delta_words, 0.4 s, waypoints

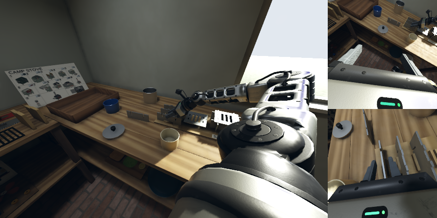R 30 384 539, -68 67 30, 40 0 92, 34. L -297 107 22, 0 61 79, 100 5 -4, 110. Base. Head -51 33. Camera 1215, 0 54 84, 100 0 0

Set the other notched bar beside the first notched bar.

R left 7 down 12 away 3 tipaway 0 L right 0 B500500500
